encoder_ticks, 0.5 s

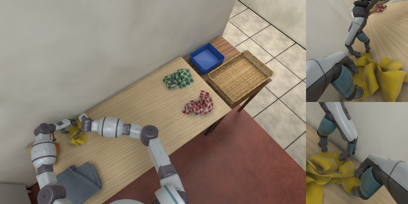R joints 97 16 -66 73 33 -74 49, 941 24 26, 3 -5 -100, 100 6 2, 32, tips 21 32 154, 30 84 155, 6 85 155. L joints 107 23 -71 40 106 -69 -65, 977 163 33, 1 -2 -100, -29 96 -2, 50, tips 22 -23 153, 29 -93 154, 5 -93 154. Torso joints 377. Base. Camera 175 -168 1500, 38 -22 -90, -56 -83 -4
3156,2230,1293,2882,2420,1206,2601,32,21,32,154,30,84,155,6,85,155,3268,2307,1235,2499,3251,1264,1308,50,22,-23,153,29,-93,154,5,-93,154,377,0,0,2048

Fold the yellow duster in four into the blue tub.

3150,2228,1292,2877,2416,1214,2600,33,21,31,154,29,84,155,6,85,155,3261,2297,1239,2479,3248,1267,1293,50,21,-23,153,29,-93,154,5,-93,154,377,0,0,2048
